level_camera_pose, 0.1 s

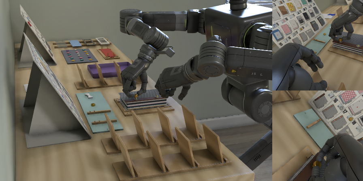R -6 488 1317, 0 100 0, -81 0 -59, 5, tips 18 32 106, 18 59 108, 6 44 67, -10 41 60, -21 41 54. L 112 400 1105, 5 87 49, 91 15 -38, 26, tips 15 -26 124, 24 -67 125, 6 -68 125, -10 -41 66, -21 -39 59. Base. Camera 531, 0 33 94, 100 0 0
R498622579500600500419500441005t500500500i500500500m500500500r500500500l500500500 L528600526505587549591515462026t500500500i500500500m500500500r500500500l500500500 B500500500

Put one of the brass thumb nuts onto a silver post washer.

R499623579500600500419500441002t500501499i500497499 L528600526505587549591516462026r500500499l499500499
